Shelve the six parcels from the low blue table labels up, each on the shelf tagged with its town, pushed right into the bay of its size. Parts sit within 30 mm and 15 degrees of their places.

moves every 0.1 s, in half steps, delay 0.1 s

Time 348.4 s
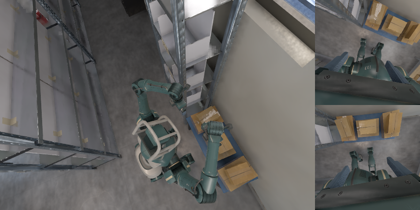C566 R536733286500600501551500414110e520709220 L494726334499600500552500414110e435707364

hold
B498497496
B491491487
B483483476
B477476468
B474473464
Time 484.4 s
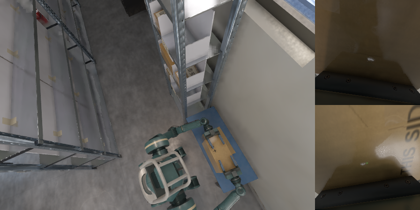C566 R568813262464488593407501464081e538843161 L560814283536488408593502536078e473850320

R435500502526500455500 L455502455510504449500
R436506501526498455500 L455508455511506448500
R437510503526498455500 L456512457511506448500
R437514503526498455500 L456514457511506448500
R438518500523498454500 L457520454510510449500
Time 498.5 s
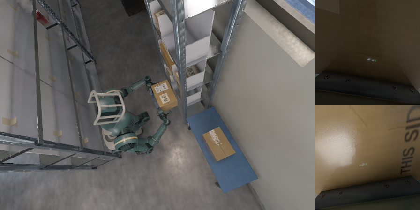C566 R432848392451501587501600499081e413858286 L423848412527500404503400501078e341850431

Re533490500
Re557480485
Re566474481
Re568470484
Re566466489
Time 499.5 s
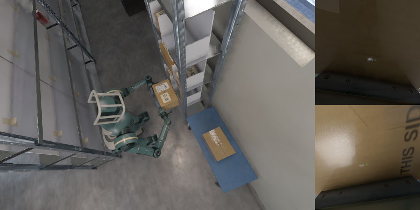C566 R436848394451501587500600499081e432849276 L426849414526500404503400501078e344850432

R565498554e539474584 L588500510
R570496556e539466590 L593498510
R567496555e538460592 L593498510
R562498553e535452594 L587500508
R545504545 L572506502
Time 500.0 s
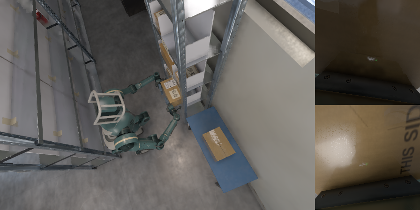C566 R459849403451501587500600499081e441843293 L448850423526500403503400501078e368843436

R526508537 L553510495
R509508520 L528510494
R500508504 L508508498
R499506498501500497500 L503504503502500499500
R506502499500510500500 L507500506500490500500
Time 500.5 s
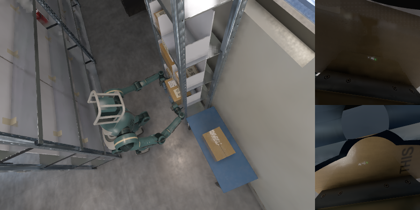C566 R467852405450501586502600500081e445836304 L457853427525500403501400500078e385833438

R510500498500514500500 L508498507500486500500
R511496499500512500500 L506498508500488500500
R509498500500512500500 L506498504500488500500
R504498505500516500500 L506498499500486500500
R503498505500524500500 L508496498500478500500
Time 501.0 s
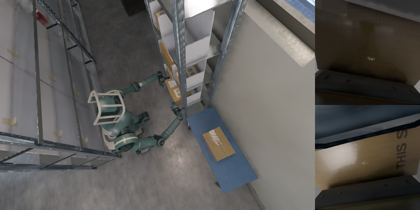C566 R469852406461501592503600499081e443840299 L459853428536500407501400500078e380837437

R506496508500532500500 L510496498500468500500
R509494509500536500500 L513496499500464500500
R511494510503536501500e477520473 L515494500500462500500
R518496511503538501500e481516482 L521496503499462498500
R526498514500538500500e481514493 L528498507499462498503
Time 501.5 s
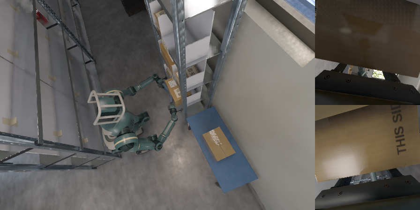C566 R471851408490500599502600500081e436846291 L462852428563501422501400500078e366847432

R529500515500538500500e485510500 L530500508500462500500
R530500517500538500500e491506504 L531500510500462500500
R532500516500538500500e503498505 L533500509499462498500
R531500514500538500500 L534500511499462498500
R530500513499536498500 L531500510500464500500
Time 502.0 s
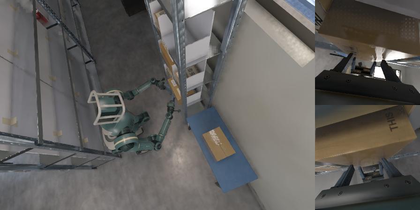C566 R478850412525500597502600500081e434848291 L470852430586500449500400501081e358854423

R530500513499534498500 L529500511500468500500
R531500510500528500500 L528500509500474500500
R527500510500522500500 L526500508500478500500
R521502508500516500500 L521502508500484500500
R515502509500510500500 L516502506500490500500
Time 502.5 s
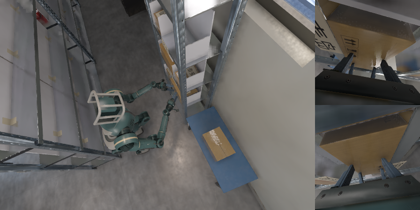C566 R485850415549499587502600499080e440843295 L477852433596500472501400501081e358857416

R511500504500506500500 L511500504500494500500
hold
hold
R487496491500502500500 L486496498
R473492479 L465492496500496500500
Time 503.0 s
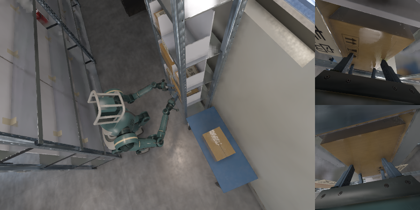C566 R487850416553499585502600499081e439843298 L479852434597500476501400501081e359857414

R455488459500504500500 L440488495502494499500
R447486443499502498500 L428486492505494502500
R458488438499492494500 L441488481510500507500e433496511
R480494439498480490500 L468492473516508510500
R507504439494466487500 L497500466523516516500
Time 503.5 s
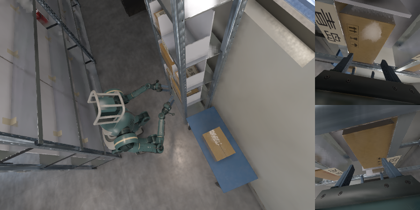C566 R476847403551499586505600499081e439844284 L464848431598505478504400495081e343858414

R524512438490456487500 L518504463527520521503
R530520431482452489500 L526506461530522521500
R526524424473454488500 L525508460531522523500
R524518418470458487500 L521508459531522523500
R523512417468462488503e541440446 L516506459529522524503
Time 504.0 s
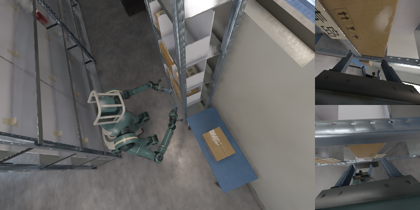C566 R482851384514512598519597486081e439842266 L469850420589531465519407467084e348853426

R522510419462468489500e548426451 L515504460530520526500
R524506423457472487500e546422461 L515502460530518526500
R524502432453478489500 L513500461530516526500
R524500438451484490500 L512498464530514526500
R523496450451488490500 L513494465529512524500
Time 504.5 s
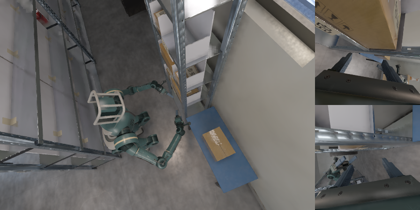C566 R488853363493548587535583457084e450823254 L473851409571560464531427440087e363847434

R524492460448492489500 L514492469531510523503
R525486473448498489500 L513490472531510523500
R527480481449504490500 L514488474531508523500
R525476486452508491500 L515488475528508522500
R522474490458510491500 L512488479524506520500
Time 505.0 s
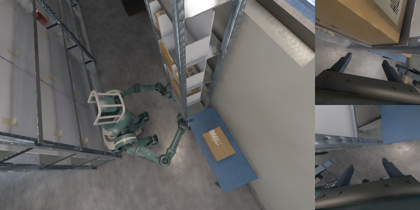C566 R495849354498583556542551425084e459807258 L476848401553582479538455419090e382838434

R515478495468510493500 L509488485517504514500
R510486498480506496500 L505492491510502508500
R504494500490502498500 L503496497506500504500
hold
hold
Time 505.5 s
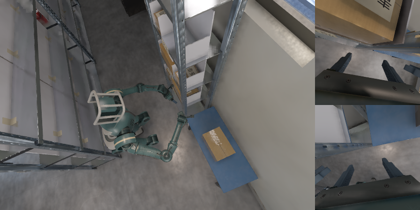C566 R499845353505593537539532414084e464800266 L478846399544589488540469414090e393832431

hold
B500499500
B500495500
B500489500
B500482499
B500477499
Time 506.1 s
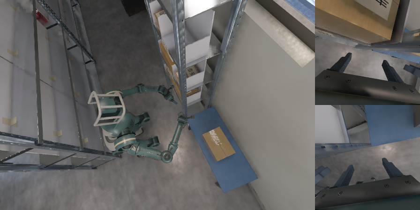C566 R500845350505593537539532414084e465800264 L479846396544589488539469414090e394832429

B500472499
B500469500
B500466500
B500465499
B500464499
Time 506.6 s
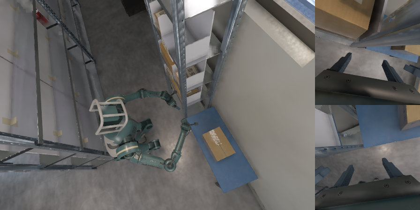C566 R506845335505593537539532414084e470800250 L486846380544589488539469414090e400832415

B500465499
B500467499
B499470499
B499474499
B500479500
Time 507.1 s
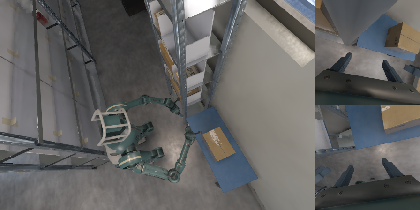C566 R512845318505593537538532414084e477800232 L492846363544589488539469413090e407832398

B500484500
B500490500
hold
B502498500
B505494500
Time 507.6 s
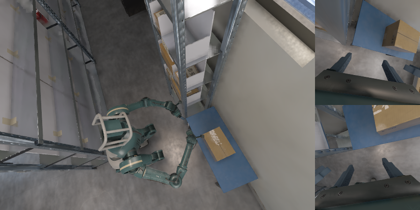C566 R515845312505593537538532413084e480800225 L495846358544589488539469413090e410832391

B509488500
B513483500
B516479500
B518476501
B521472501
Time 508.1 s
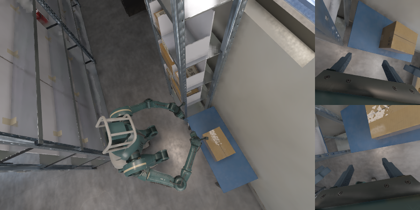C566 R524845307505593537538532413084e487800221 L504846353544589488539469413090e417832387

B523469501
B525466501
B527465501
B528464501
B529463501
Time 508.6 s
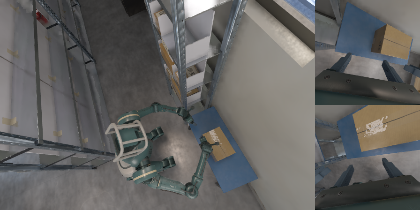C566 R542845296505593537539532414084e506800210 L522846342544589488539469414090e435832376

B528462501
B528463501
B527464500
B526466500
B524468501
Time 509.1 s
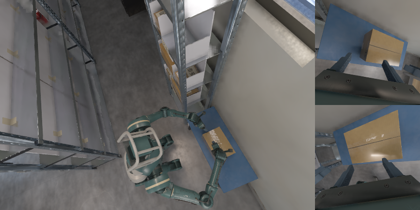C566 R564845284505593537539532414084e527800198 L544846329544589488539469414090e456832363

B522471501
B520474501
B517477501
B514482500
B510487500
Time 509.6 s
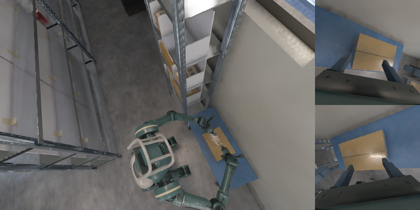C566 R580845275505593537539532414084e544800188 L559846320544589488540469414090e472832354

B507491500
hold
hold
hold
hold
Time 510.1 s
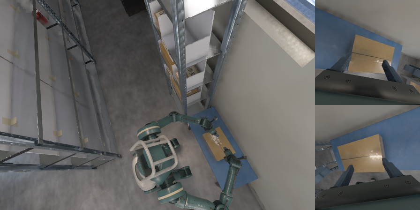C566 R583845273505593537539532414084e549800186 L562846318544589488540469414090e477832351

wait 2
R500502500 L500502500
R500514500e500514500 L500512500e500512500
R500530500e500530500 L500530500e500530500
R500544500e500542500 L500546500e500544500
R500548500e500546500 L500550500e497548499
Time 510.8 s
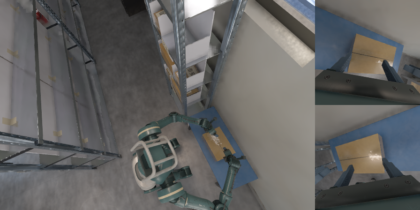C566 R583850273505593537539532414084e549803186 L562850318544589488540469414090e477835351

R500548500e500546500 L500548500e497546499
R500540500e500542500 L500538500e500540500
R500526500e500530500 L500524500e504530500
R500508500
hold
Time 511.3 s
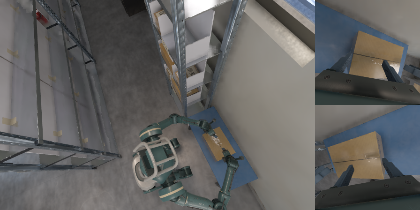C566 R583860273505593537539532414084e549814186 L562860318544589488540469414090e477846351

hold
hold
hold
R500504500 L500506500
R500516500e500516500 L500516500e501516502
R500530500e500530500 L500528500e501530502
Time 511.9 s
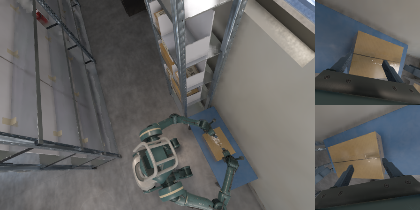C566 R583860273505593537539532414084e549814186 L562860318544589488540469414090e477846351

R500532500e500534500 L500532500e500534500
R500520500e500524500 L500522500e500524500
L500510500
hold
hold
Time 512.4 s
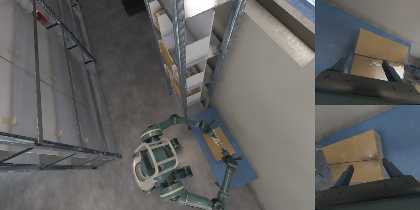C566 R583866273505593537539532414084e549821186 L562867318544589488540469414090e477853351

hold
R504516505 L504514500
R506528508 L509528500
R503534516 L515536495
R500530524503500501500 L517530490497500499500
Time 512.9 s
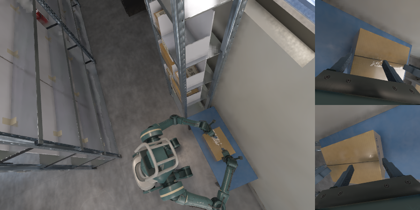C566 R584869274505593537539532414084e549822187 L563869318544589488540469414090e477853350

R495514527505500502500 L516514482495502498500
R483496525508498503500 L507496472492504497500
R462482518 L487484462491506495497
R437472507508498503500 L461474454
R412472496510500502500 L437472445493506494500
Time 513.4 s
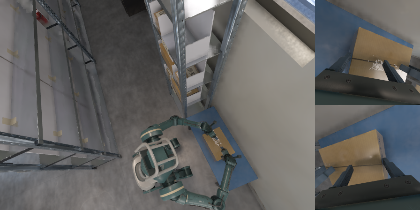C566 R582872276504593537539533414087e549824188 L564873316544589487539468414094e477855349

R397486488511500504500e484498446 L421484439
R405500491511500504506 L427500443491506495500
R424508498509500505500 L445512453
R455514499506500504500 L468518473492504497500
R482510495504500500500 L485510491497502497500
